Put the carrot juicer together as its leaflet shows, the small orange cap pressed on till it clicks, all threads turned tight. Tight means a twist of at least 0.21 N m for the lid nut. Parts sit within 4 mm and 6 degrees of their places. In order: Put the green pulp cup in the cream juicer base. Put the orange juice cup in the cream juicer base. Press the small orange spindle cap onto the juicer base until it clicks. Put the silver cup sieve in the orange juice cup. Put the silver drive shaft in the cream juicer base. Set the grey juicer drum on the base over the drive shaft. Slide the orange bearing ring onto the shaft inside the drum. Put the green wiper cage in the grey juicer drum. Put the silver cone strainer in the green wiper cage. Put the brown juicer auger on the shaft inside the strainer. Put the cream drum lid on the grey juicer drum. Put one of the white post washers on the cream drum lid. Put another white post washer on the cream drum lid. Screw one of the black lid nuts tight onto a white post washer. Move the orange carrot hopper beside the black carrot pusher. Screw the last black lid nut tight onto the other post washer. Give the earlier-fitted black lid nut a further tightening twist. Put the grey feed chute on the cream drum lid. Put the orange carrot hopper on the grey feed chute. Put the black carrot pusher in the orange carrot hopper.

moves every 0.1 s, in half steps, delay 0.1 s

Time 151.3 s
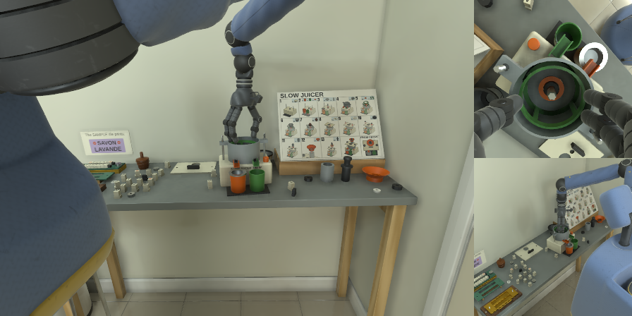C520 R503561486496600496423494437081t500447677i515551678m485551678e556439398

R508454532501504499500t500504500m500497500e478478512
R520466567503508497500t500503500
R528484594501512496500t500505500i500496500m500496500
R533504603501512496500t500501500i500499500m500499500
R537516605504512496500t500499500
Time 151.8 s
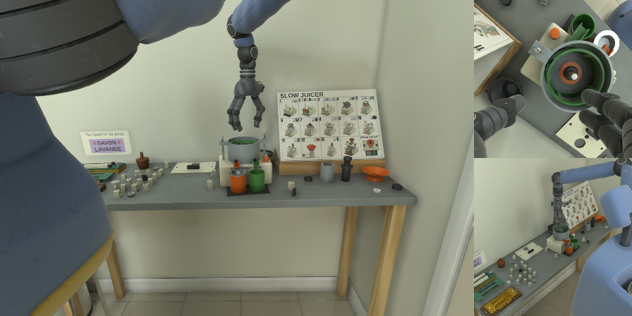C520 R508553502497600497419496442073t500452677i515547678m485547678e549436403

R540524599505514494500t500498500i500501500m500501500e442534563
R545542582504512496500
R545566563504510496500
R547588540
R541592524503504497500
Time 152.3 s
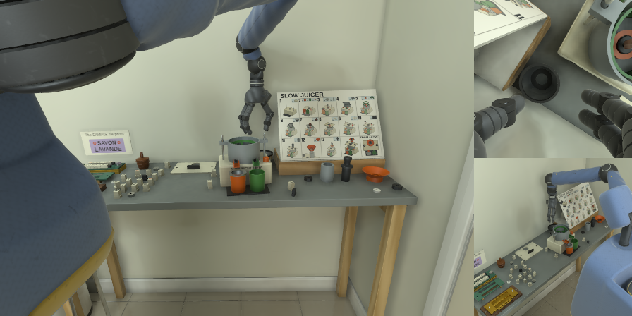C520 R519565524499600499413499450074t500451677i515548678m485547678e536446418

R526578510
R511558502
R500528497
R497508497501502499500
hold
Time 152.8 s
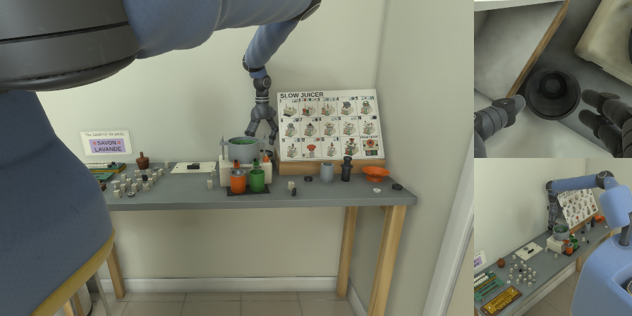C520 R524581527500600500413500451074t500451677i515548678m485548678e535458422

hold
hold
hold
R497516497501500501500
R497532497e503546508
R497536497e503552508
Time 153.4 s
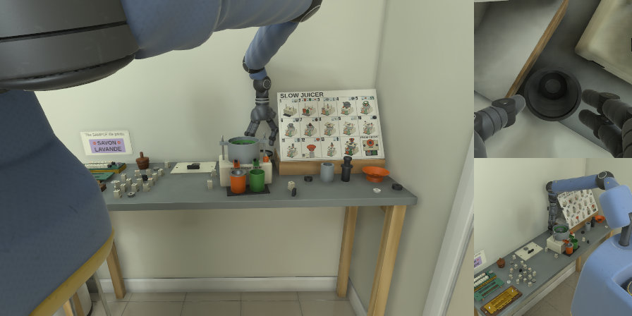C520 R524583526500600500412500452074t500451677i515548678m485548678e535459422

R497526500e498538509
R497514497e492518509
Re493512507
hold
Rt500504500i500496500m500496500
